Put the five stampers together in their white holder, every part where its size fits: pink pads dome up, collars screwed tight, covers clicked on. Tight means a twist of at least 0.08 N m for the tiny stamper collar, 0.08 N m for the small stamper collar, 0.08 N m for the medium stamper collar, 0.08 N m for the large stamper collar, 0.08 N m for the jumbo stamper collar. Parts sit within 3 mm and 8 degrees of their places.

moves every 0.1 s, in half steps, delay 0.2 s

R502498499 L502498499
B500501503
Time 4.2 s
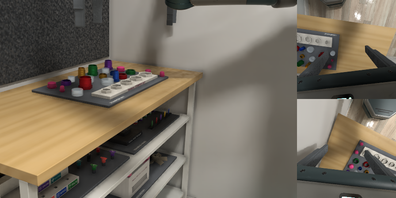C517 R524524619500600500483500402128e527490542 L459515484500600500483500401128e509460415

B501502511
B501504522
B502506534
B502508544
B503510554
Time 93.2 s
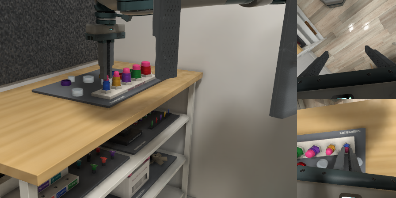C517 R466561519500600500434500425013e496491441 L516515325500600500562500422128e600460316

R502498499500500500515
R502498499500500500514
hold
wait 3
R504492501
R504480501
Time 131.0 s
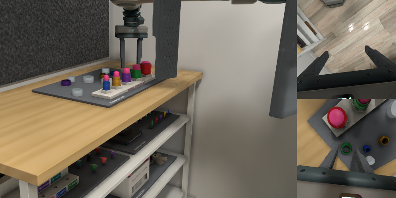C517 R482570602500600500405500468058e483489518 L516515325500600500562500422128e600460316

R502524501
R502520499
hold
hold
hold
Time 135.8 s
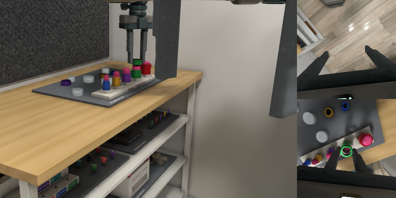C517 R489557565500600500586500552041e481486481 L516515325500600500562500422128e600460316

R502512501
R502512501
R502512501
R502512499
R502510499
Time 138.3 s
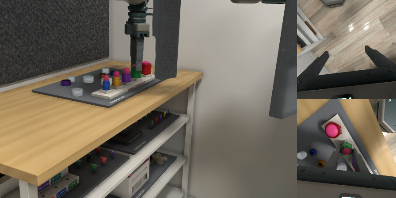C517 R489563565500600500529500404041e481484482 L516515325500600500562500422128e600460316

R504500499498652499500
R504500499498652499500
R504500499500652500500
R504500499500648500500
R503500497498630499500
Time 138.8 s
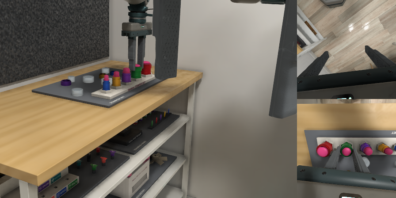C517 R489563565500600500435500424041e481482482 L516515325500600500562500422128e600460316

R503500497498604499500
R503500497498568499500
hold
hold
hold
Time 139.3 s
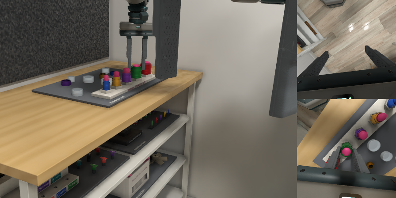C517 R489563565500600500401500488041e481480483 L516515325500600500562500422128e600460316

hold
hold
R502498501500500500500
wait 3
R502498499500500500514
R502498499500500500512
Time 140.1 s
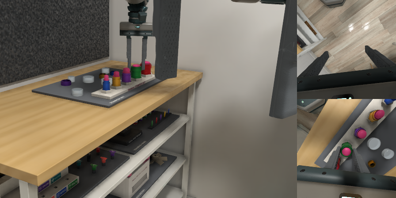C517 R489563565500600500400500492041e481480482 L516515325500600500562500422128e600460316

R502498499500498500500
R504498499500484500500
R504500499499462502500
R504500499499426502500
R502500501500390500500
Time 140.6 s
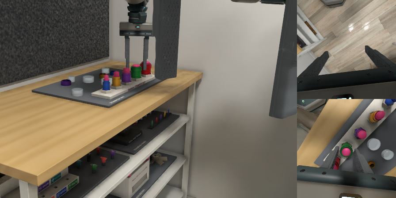C517 R489563565500600500401500488053e481480482 L516515325500600500562500422128e600460316

R502498501500362500500
R502498501500348500500
R502496499500342500500
R502496499500340500500
R502496499500338500500
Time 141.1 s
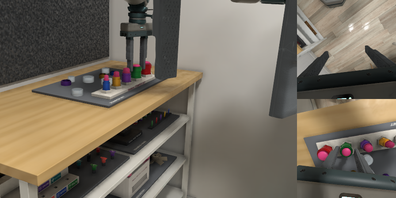C517 R489563565500600500437500422053e481481483 L516515325500600500562500422128e600460316

R502498501500338500500
R502498501502338501500e502518494
R502498501502340501500
R504498499499340502500
R502498499500340500500
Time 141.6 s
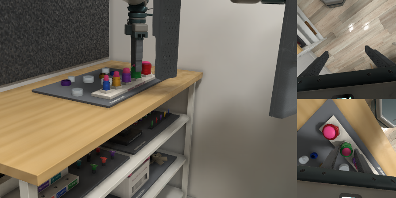C517 R489563565500600500538500408053e481482482 L516515325500600500562500422128e600460316

R502498499500340500500
R502498501500340500500
R502498501499340502500
R502498501499338502500e502524494
R504498501499338502500
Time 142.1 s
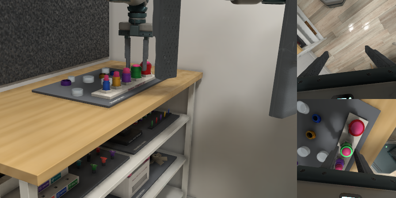C517 R489563565500600500598500478053e481485482 L516515325500600500562500422128e600460316

R504498499500338500500
R502496499500340500500
R502496499500340500500
R502496501499340502500
R502498501499340502500
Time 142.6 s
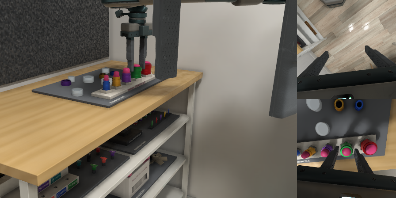C517 R489563565500600500557500582053e482489481 L516515325500600500562500422128e600460316

R502498501499340502500
R502498501500340500500
R502498499500358500500
R502498499500382500460
R504498499500422500460
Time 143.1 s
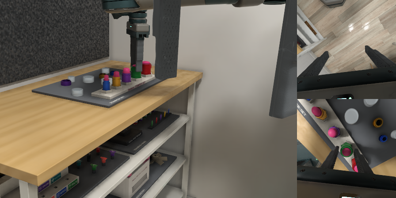C517 R489563565500600500456500590053e482493481 L516515325500600500562500422128e600460316

R504498501500456500490
R504498501500482500490
R504498501500496500490
R502498501500536500500
R502498501500584500500
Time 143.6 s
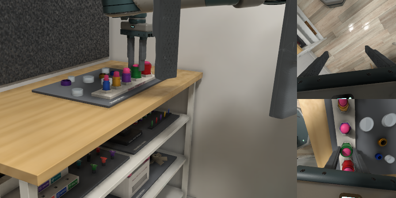C517 R489563565500600500422500563042e482495481 L516515325500600500562500422128e600460316

R502498501500624500500
R502498501500646500500
R504498499500654500500
R504498499500656500500
R504498499500658500500
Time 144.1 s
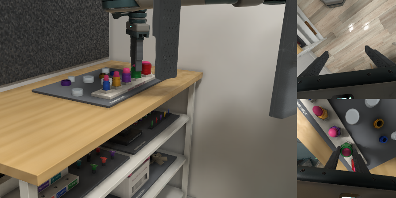C517 R489563565500600499473501596042e482492482 L516515325500600500562500422128e600460316

R504498499500658500500
R504498499501658498500e500492492
R502498499501658498500
R502498499501658498500
R502498499500658500500
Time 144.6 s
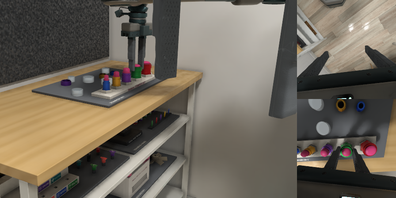C517 R489563565499600500570501571042e481488482 L516515325500600500562500422128e600460316

R502498499500658500500
R502498499498658499500
R502498499498658499500
R502498499498658499500
R502498499500658500500
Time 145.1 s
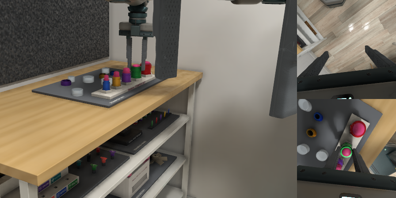C517 R489563565500600500597500474042e481486482 L516515325500600500562500422128e600460316

R502498499500658500500
R502498499500658500500
R502498499498658501500
R502498499498658501500
R502498499499658502500
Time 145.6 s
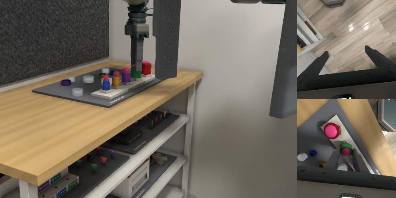C517 R489563565500600501536500407042e481483482 L516515325500600500562500422128e600460316

R502498499500658500500
R502498499500658500500
R502498501499658502500
R502498501499644502500
R502498501499622502500e501502498
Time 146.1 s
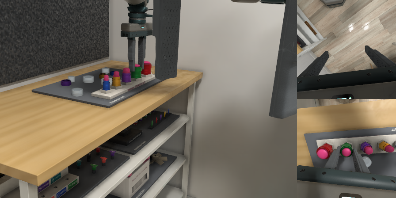C517 R490563565500600500429501430042e481480482 L516515325500600500562500422128e600460316

R502498501499588502500
R502498501500552500500
hold
hold
hold
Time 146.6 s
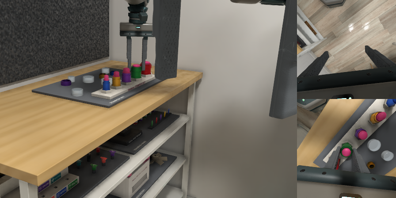C517 R489563565500600500401500489042e481480483 L516515325500600500562500422128e600460316

hold
R502498501499500502514
R502498501499500502511
hold
R502498499500488500500
R502498499500468500500
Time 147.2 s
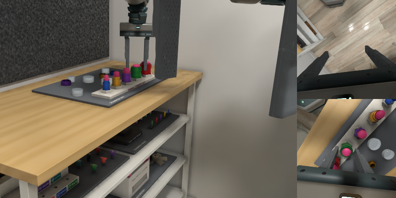C517 R489563565500600500400500491054e481480483 L516515325500600500562500422128e600460316

R502498499500434500500
R502498499500396500500
R502498501500366500500
R502498501500350500500
R502496501500342500500
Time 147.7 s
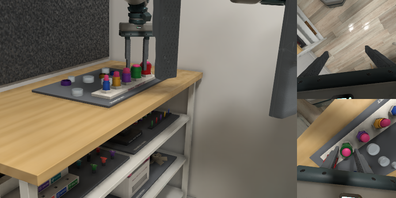C517 R489563565500600500406500465053e481480483 L516515325500600500562500422128e600460316

R504496501500340500500
R504496499500340500500e500516494
R504498499499340502500
R502498499501340502500
R502498501501340502500
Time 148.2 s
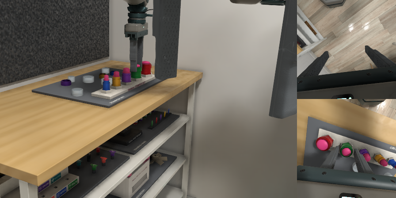C517 R489563565500600500482500402053e481481483 L516515325500600500562500422128e600460316

R502498501502340501500
R502498501500338500500
R502498499500338500500
R502498499500338500500e502520494
R502498499499340502500
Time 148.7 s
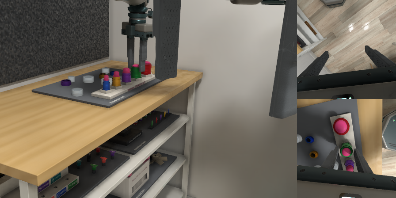C517 R489563565500600500577500436053e481484482 L516515325500600500562500422128e600460316

R502498501499340502500
R502498501499340502500
R504498501502340501500
R504496499502340501500
R502496499500340500500e503524490
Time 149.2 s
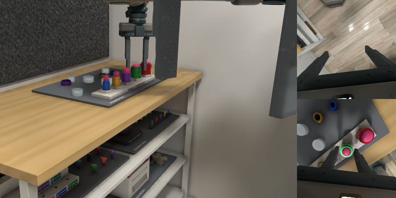C517 R489564565500600500593500537053e481487482 L516515325500600500562500422128e600460316

R502496499500338500500
R502498501500338500500
R502498501499338502500
R502498501499340502500
R502498501500354500500
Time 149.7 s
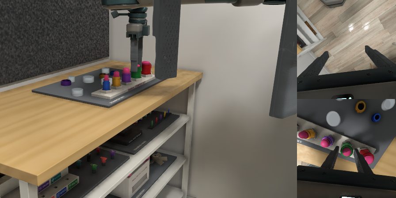C517 R489563565500600500512500599053e482491481 L516515325500600500562500422128e600460316

R504498501500378500460
R502498499500414500460
R502498499500450500460
R502498499500478500490
R502498499500492500490
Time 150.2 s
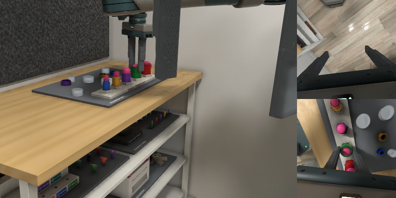C517 R489563565500600500429500570042e482495481 L516515325500600500562500422128e600460316

R502498499500528500490
R502498499500574500500
R502498499500618500500
R502498501499642502500
R502498501499652502500e499484498
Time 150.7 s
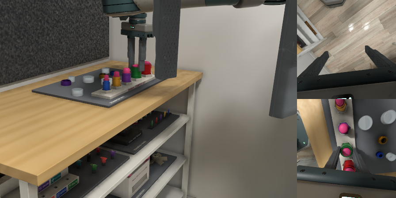C517 R489563565500600500430500572042e482494481 L516515325500600500562500422128e600460316

R502498501499656502500
R502498499500658500500
R502498499500658500500
R502498499500658500500
R502498499499658502500
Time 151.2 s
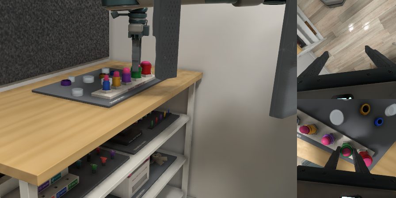C517 R489563565500600500521500598042e482491481 L516515325500600500562500422128e600460316

R502498499499658502500
R502498499500658500500
R502498499498658499500
R502498499498658499500
R502498499500658500500
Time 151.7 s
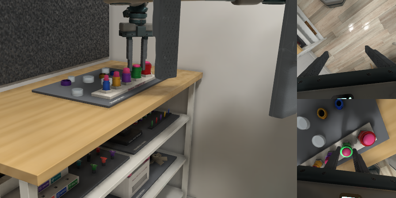C517 R489563565500600500592500540042e481487481 L516515325500600500562500422128e600460316

R502498499500658500500
R502498499500658500500
R502498501499658502500
R502498501499658502500
R502498501498658499500e498494499
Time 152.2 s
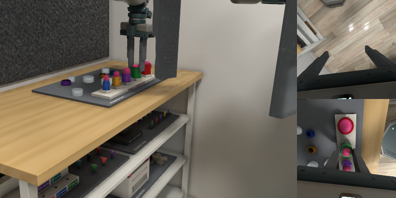C517 R489564565500600500574500432042e481484482 L516515325500600500562500422128e600460316

R502498501498658499500
R502498499498658499500
R502498499500658500500
R502498499500658500500
R502498499500658500500
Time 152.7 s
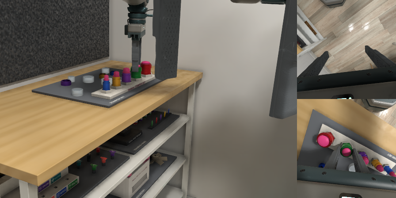C517 R489564565500600500478500402042e481482483 L516515325500600500562500422128e600460316

R502498499500648500500
R502498499500628500500
R502498499499596502500
R502498499499558502500
hold
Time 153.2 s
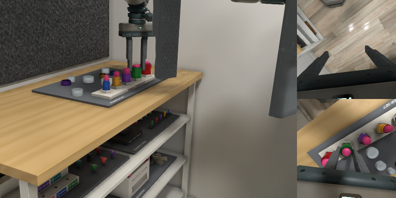C517 R489564565500600500406500467042e481480482 L516515325500600500562500422128e600460316

hold
hold
hold
hold
R502498501498500499514
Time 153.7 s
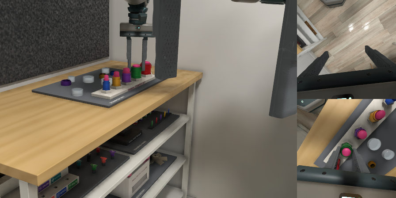C517 R489564565500600500400500491042e481479483 L516515325500600500562500422128e600460316

R502498501498500499511
hold
hold
R504498501500492500500
R504498499502474501500
R502498499502442501500
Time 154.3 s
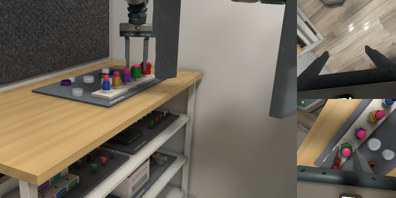C517 R489564565500600499400500491053e481479483 L516515325500600500562500422128e600460316

R502496499502404501500
R502496501500372500500
R502496501500352500500
R502498501500344500500
R504498501500340500500e500518494
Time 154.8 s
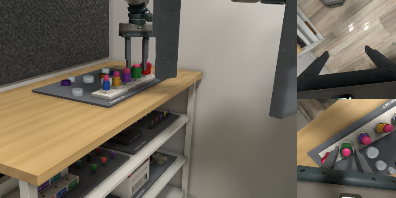C517 R489564565500600500412500452053e481480482 L516515325500600500562500422128e600460316

R504498499500340500500
R504498499500338500500
R502498499499338502500
R502498501499340502500
R502498501500340500500
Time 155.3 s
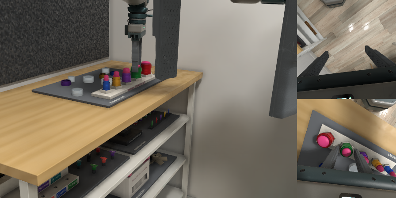C517 R490564565500600500498500400053e481482482 L516515325500600500562500422128e600460316

R502498501502340501500
R502496501502338501500
R502496499499340502500
R502496499500340500500e502524492
R502498501500340500500
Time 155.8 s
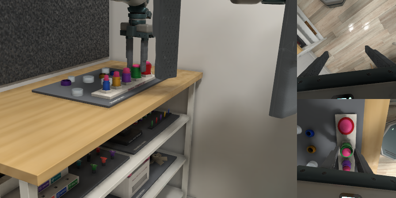C517 R489564565500600500587500450053e481484482 L516515325500600500562500422128e600460316

R502498501500338500500
R502498499499338502500
R502498499499340502500
R502498501499340502500
R502498501500340500500
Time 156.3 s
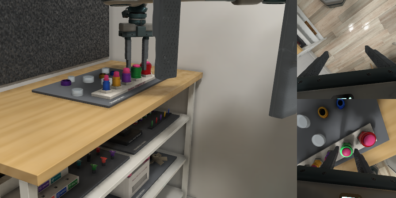C517 R489564565500600500585500553053e481488482 L516515325500600500562500422128e600460316

R502498501500340500500
R502498501500338500500
R504498499500338500500
R504498499499350502500
R504496499499372502500
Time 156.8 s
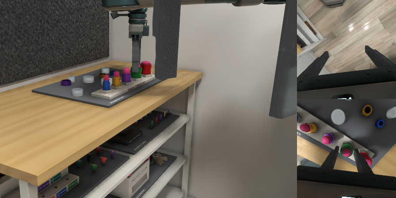C517 R489564565500600500495500600053e482492481 L516515325500600500562500422128e600460316

R502496501499406502485
R502498501500444500500
hold
R502498501500490500500
R502498501500518500500
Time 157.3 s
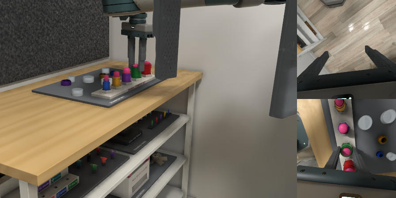C517 R489564565500600500425500566042e482495481 L516515325500600500562500422128e600460316

R502498501500566500500
R502498499500612500500
R502498499500640500500
R502498499500650500500
R502498499500654500500
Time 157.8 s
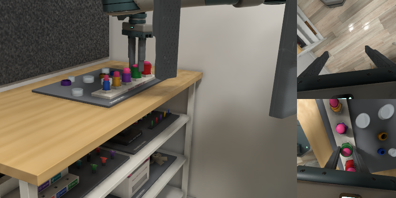C517 R489564565500600500441501581042e482494481 L516515325500600500562500422128e600460316

R502498499500656500500
R502498499500656500500e500490494
R502498499500656500500
R502498501500656500500
R502498501500656500500
